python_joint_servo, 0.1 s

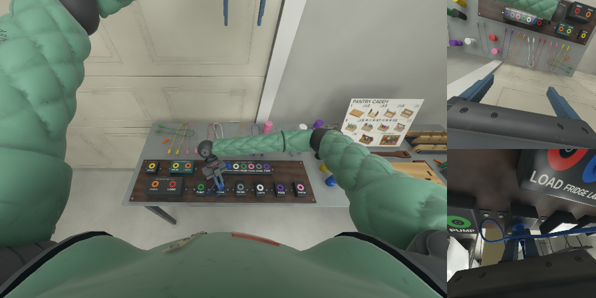R joints 59 22 -99 106 88 -99 -120, 444 17 65, -53 -30 -79, 49 -87 0, 13. L joints 102 16 -82 79 -81 103 -115, 841 -69 634, 0 0 -100, 0 100 0, 110. Torso joints 869. Base. Head 0 54. Camera 140 0 817, 58 0 -82, 0 -100 0
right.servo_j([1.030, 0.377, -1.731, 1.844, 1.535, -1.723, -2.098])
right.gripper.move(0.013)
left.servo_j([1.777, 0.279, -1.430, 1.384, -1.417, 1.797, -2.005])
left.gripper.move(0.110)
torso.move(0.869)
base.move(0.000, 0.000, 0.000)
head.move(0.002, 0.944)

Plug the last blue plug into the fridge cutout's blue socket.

right.servo_j([1.022, 0.376, -1.736, 1.834, 1.524, -1.715, -2.107])
right.gripper.move(0.000)
left.servo_j([1.777, 0.278, -1.430, 1.382, -1.417, 1.797, -2.007])
head.move(0.001, 0.942)
